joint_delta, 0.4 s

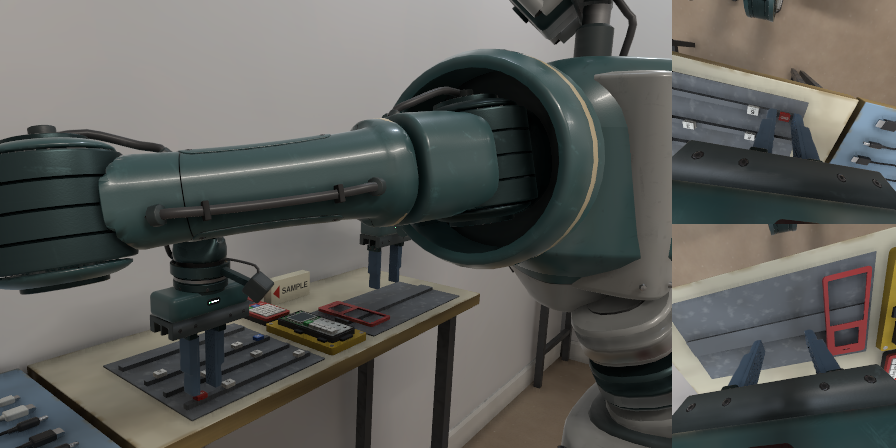R joints 83 49 -91 111 -97 86 -118, 424 -195 59, 0 0 -100, 0 100 0, 55. L joints 77 67 -91 122 79 -82 56, 367 273 35, 0 0 -100, -1 100 0, 21. Torso joints 344. Base. Camera -149 642 341, 63 -76 -17, -76 -65 2

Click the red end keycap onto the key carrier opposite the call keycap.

L488499494495486510499500 B500500500
